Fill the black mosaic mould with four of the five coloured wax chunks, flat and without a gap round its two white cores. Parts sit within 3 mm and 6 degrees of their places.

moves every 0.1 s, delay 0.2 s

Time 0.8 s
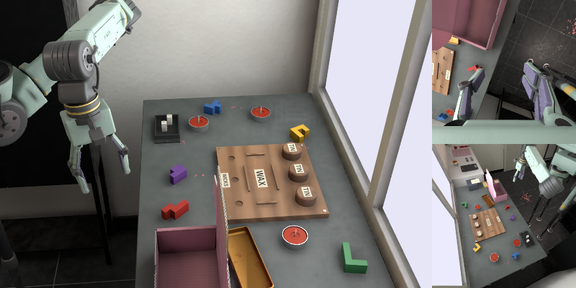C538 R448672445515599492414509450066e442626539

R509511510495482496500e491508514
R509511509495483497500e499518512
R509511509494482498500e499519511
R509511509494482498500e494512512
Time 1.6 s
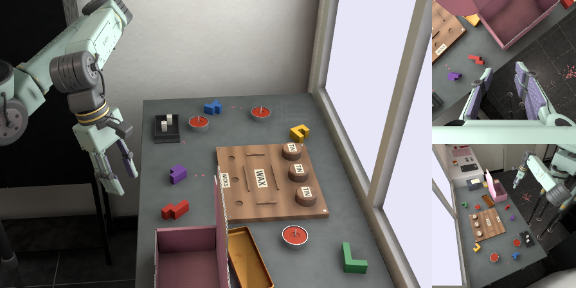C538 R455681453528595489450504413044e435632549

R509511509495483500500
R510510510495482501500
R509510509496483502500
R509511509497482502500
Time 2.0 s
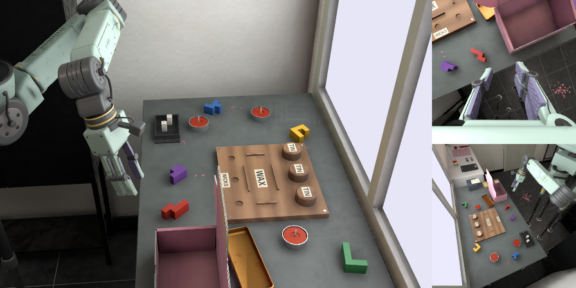C538 R458685456530595489473497404044e431633553

R509511508497482502500
R510510508497482502500
R510511509498482502500
R509511509499482502500e502499498
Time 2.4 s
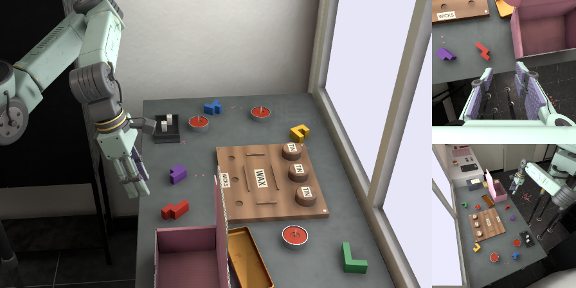C538 R462690460529595492499492400044e430633554

R509510508500482502500
R509510508500482502500
R510510508501482502500e508500494
R510511508502482501500e514510493
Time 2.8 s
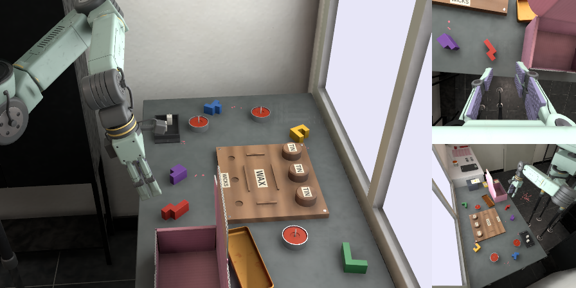C538 R466694463527596499524492403044e431632553

R510512508502482501500e514510493
R509514508503481500500e512503491
R509516508504481500500
R509517507504482499500
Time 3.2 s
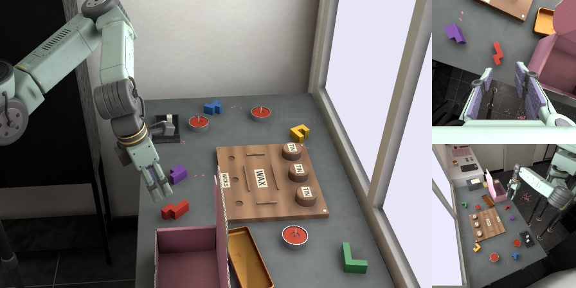C538 R470699467524597508549495413044e436634550

R508518507504482499500
R507516505504484498500
R505513503504488498500
R502508501503493499500
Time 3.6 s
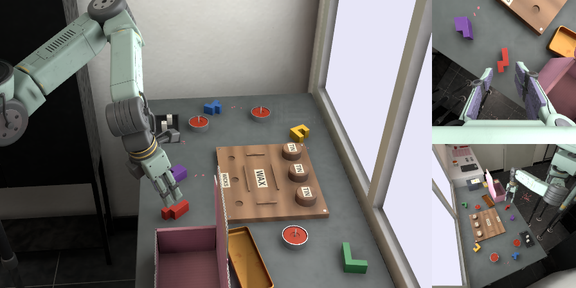C538 R474706470522595520569499428044e441633544

R501504501
hold
R500501500
hold
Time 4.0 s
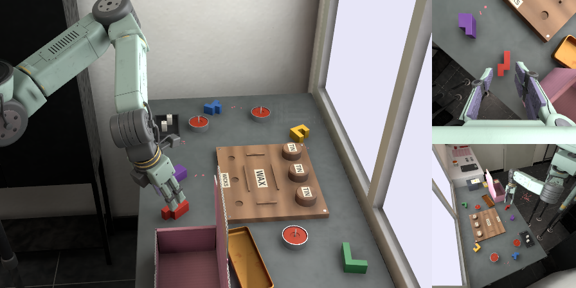C538 R474709470522595524574500432044e443632542

hold
hold
R501507502
R502516504
R504522505
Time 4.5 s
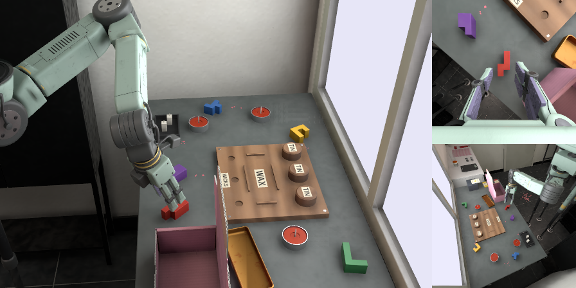C538 R475710470522595524574500432044e443633542

R505521505499500500492
R504516504
R502510503
hold
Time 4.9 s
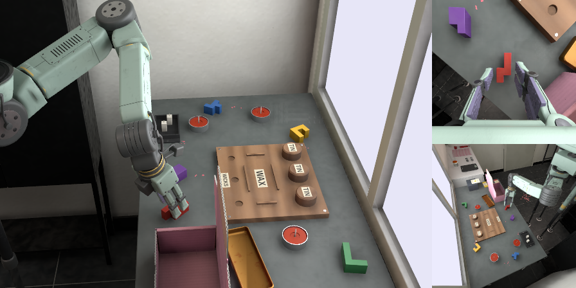C538 R476718472521595523574500432039e444637543

hold
R500500500500500499488
hold
hold
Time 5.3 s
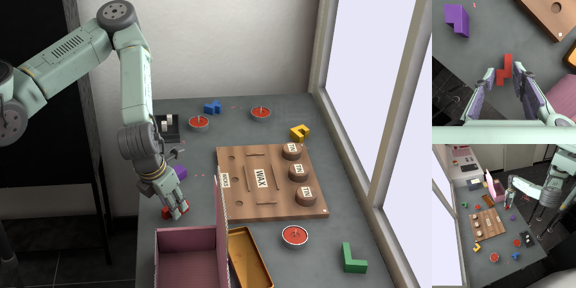C538 R476719472522595523574500432033e444638544

hold
hold
R500500500500500500492
hold
